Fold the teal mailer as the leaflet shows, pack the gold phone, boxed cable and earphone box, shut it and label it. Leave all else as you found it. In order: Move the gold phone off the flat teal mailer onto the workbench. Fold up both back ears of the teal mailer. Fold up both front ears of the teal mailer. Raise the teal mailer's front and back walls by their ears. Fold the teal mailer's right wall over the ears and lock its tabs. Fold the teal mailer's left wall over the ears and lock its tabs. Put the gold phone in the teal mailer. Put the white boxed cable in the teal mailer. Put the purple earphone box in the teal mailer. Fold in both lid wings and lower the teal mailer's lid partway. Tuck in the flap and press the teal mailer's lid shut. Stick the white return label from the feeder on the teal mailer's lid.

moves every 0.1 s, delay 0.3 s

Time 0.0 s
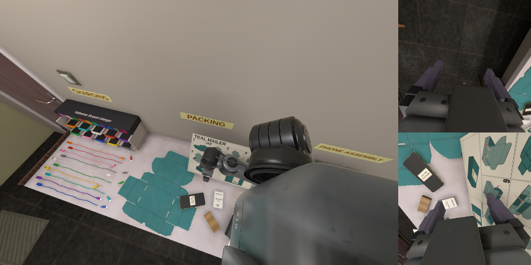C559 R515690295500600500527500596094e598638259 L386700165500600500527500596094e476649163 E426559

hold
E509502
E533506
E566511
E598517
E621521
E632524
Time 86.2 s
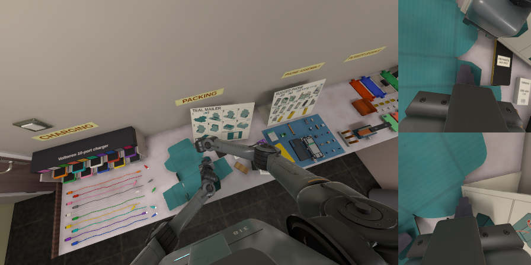C569 R499741323494594533482466592000e569635278 L511739293497581558589476538000e466647204 E480569

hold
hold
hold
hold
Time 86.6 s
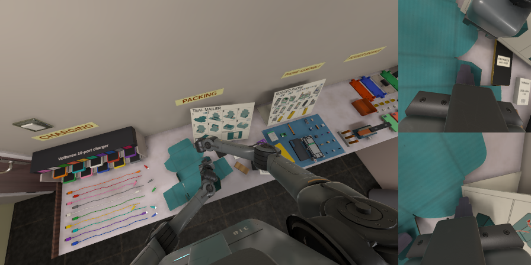C569 R499740323494594533482466592000e569635278 L511739293497581558589476538000e466647204 E480569

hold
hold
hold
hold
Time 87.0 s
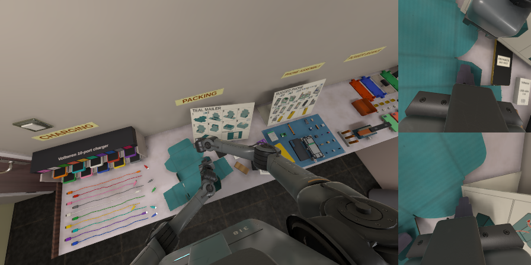C569 R499741323494594533482466592000e569635278 L511739293497581558589476538000e466647204 E480569

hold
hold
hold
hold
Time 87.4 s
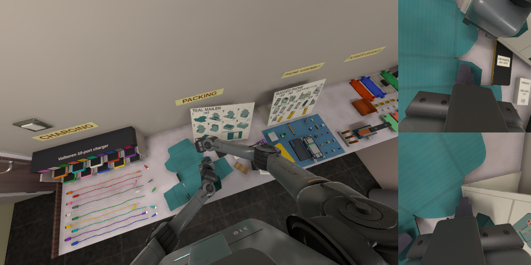C569 R499741323494594533482466592000e569635278 L511739293497581558589476538000e466647204 E480569

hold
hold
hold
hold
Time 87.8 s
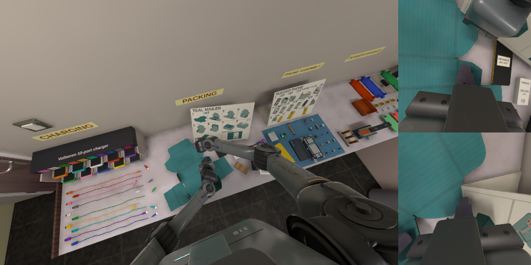C569 R499740323494594533482466592000e569635278 L511739293497581558589476538000e466647204 E480569

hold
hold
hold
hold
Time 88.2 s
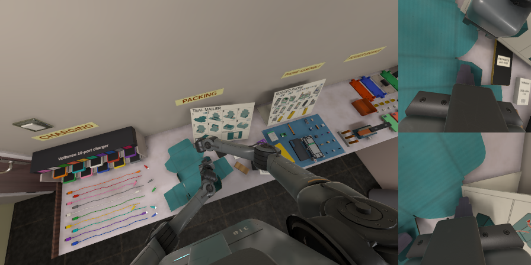C569 R499740323494594533482466592000e569635278 L511739293497581558589476538000e466647204 E480569

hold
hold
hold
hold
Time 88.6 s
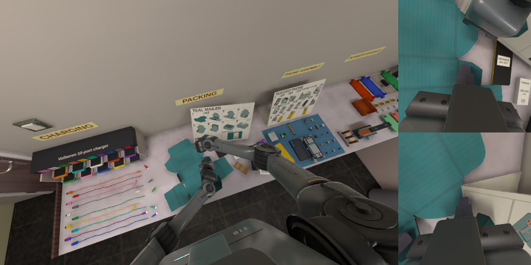C569 R499740323494594533482466592000e569635278 L511739293497581558589476538000e466647204 E480569

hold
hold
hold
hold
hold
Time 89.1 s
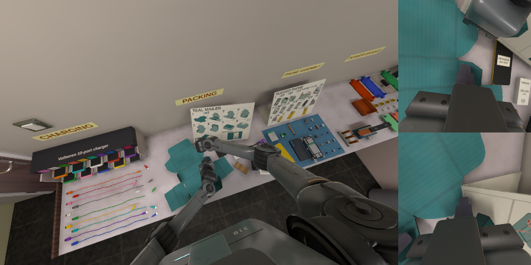C569 R499740323494594533482466592000e569635278 L511739293497581558589476538000e466647204 E480569

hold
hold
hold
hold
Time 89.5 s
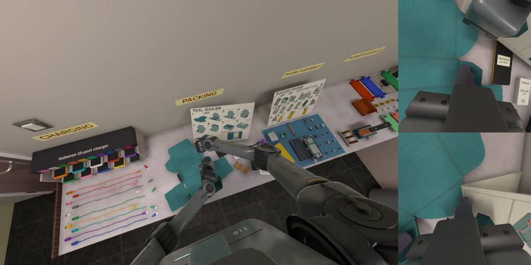C569 R499740323494594533482466592000e569635278 L511739293497581558589476538000e466647204 E480569

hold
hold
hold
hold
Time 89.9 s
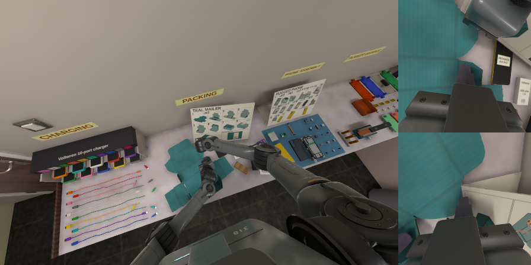C569 R499740323494594533482466592000e569635278 L511739293497581558589476538000e466647204 E480569

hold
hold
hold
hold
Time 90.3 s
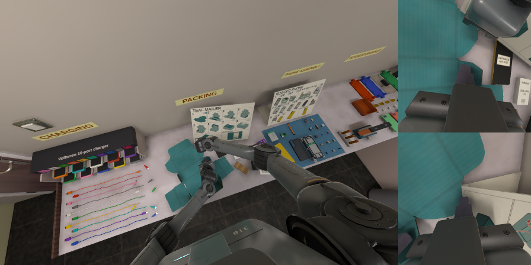C569 R499740323494594533482466592000e569635278 L511739293497581558589476538000e466647204 E480569

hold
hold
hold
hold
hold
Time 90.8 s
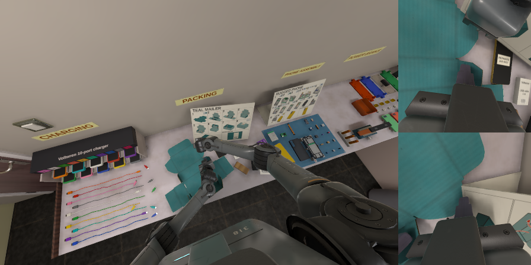C569 R499740323494594533482466592000e569635278 L511739293497581558589476538000e466647204 E480569

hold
L499499499
R501500502 L494492492
R501500501 L490485484498501500540
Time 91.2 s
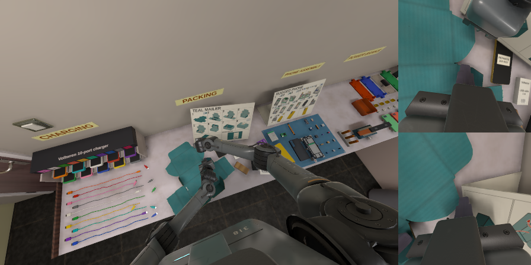C569 R499741323494594533482466592000e569635278 L511739293497581558589476538000e466647204 E480569

L489490479493503501540
L491499478489504501540
L492504478486505502540
R500500501 L492506476483506502540
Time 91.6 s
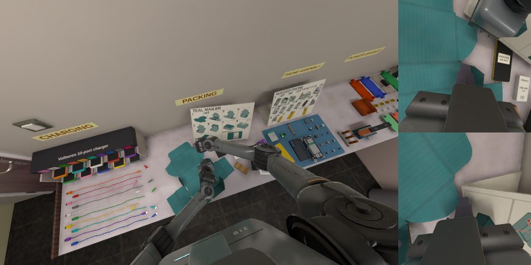C569 R499741323494594534482466592000e569635278 L508735288498583556590477538000e459648197 E480569

L493507476482507502540
L492507477483507502534
L493507477483506502500
L493508478484506502500
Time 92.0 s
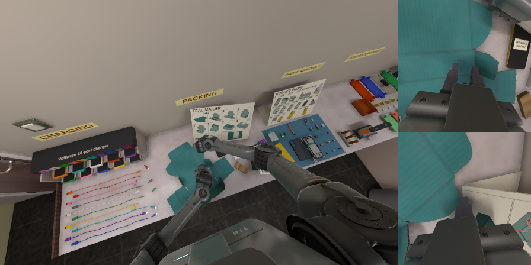C569 R500741323494594534482466592000e569635278 L504737278499594535593488534044e456649193 E480569

L496510485489504501500
L498513492494502500500
L500515497497501500500
L499515500
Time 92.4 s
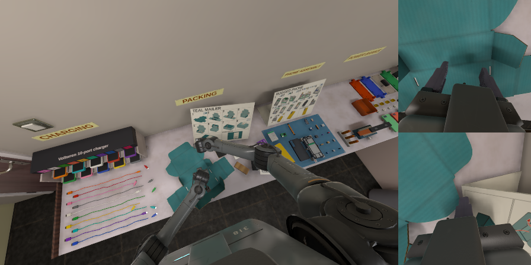C569 R500741323494594534482466592000e569635278 L501740268498599512597499526071e457649193 E480569

L500513501
L500511500
L500511500
hold
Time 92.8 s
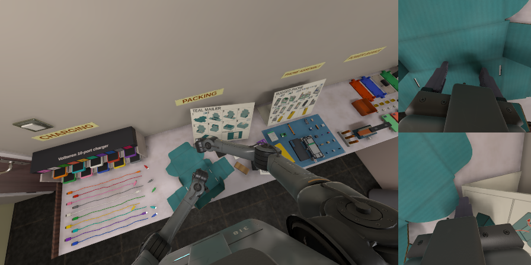C569 R500740323494594534482466592000e569635278 L501746266498600508597500525071e459648195 E480569

hold
L501511497
L501511494
L501511491
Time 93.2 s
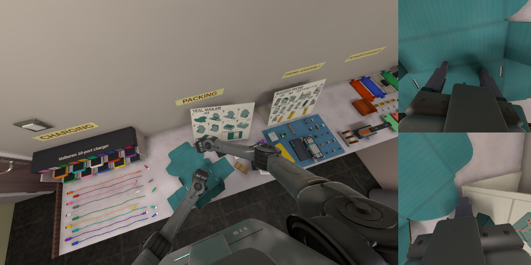C569 R500741323494594534482466592000e569635278 L501746266498600508597500525071e460649196 E480569

L502511488
L502511485
L502511482
L501511482
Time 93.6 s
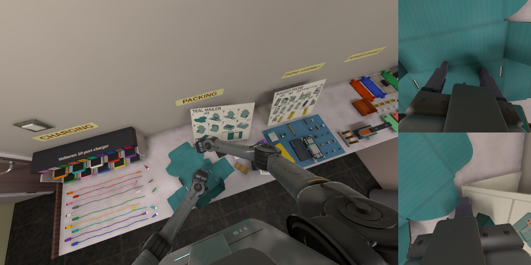C569 R500741323494594534482466592000e570635277 L501746266498600509597500525071e459649194 E480569

L501511482
L501511482
L500511482
L499511485
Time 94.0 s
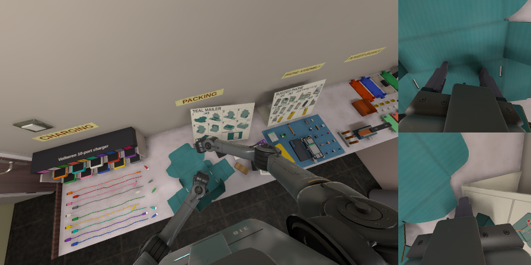C569 R500741323494594534482466592000e569635277 L502746263498599510597500525071e458649192 E480569

hold
L499511489
hold
R502500500500501500500
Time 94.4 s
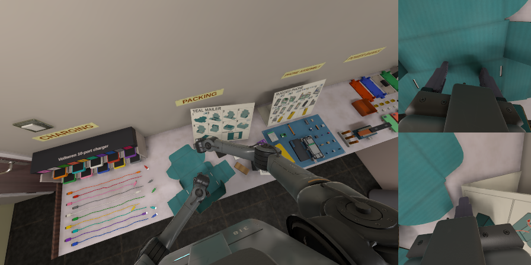C569 R500741323494594534482466592000e569635277 L502746261498599510597500525071e458649190 E480569

R510500496500505500500 L499510492
R522499493500508500500 L499508495
R538500494500506500500 L500507497
R548500501 L500506500
R554501505 L500505500
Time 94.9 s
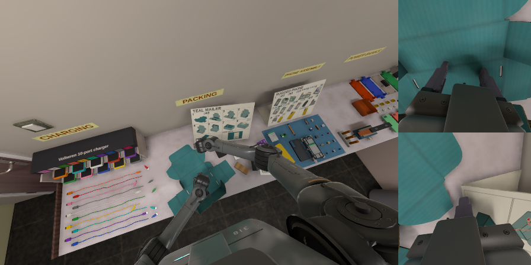C569 R502740323495594534487466593000e574636276 L502746261498600509597500525071e458649191 E480569

R554501505
R554500505
R553500506
R554501506
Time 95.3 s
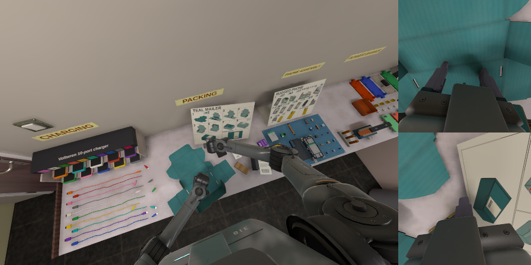C569 R524740323497594534490466593000e592632275 L502746261498600508597500525071e459649191 E480569

R553500506e531483499
R547500506e525484500
R540501508
R531502508
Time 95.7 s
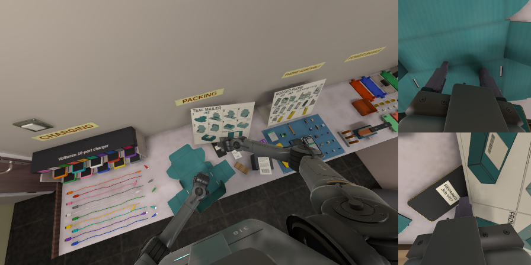C569 R547740325496594534490466593000e607625274 L502746261498600508597500525071e459649191 E480569

R523502509
R514501509
R508500508
R505500510
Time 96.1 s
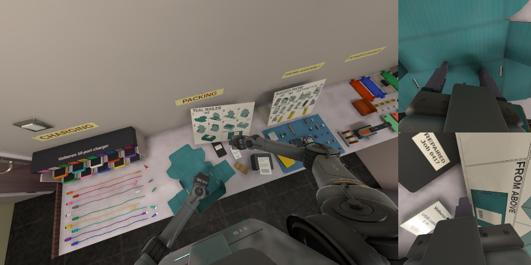C569 R563741328496594534490466593000e613621273 L502746261498600508597500525071e459649191 E480569

R504500512
R504500513
R504500513
R504500513
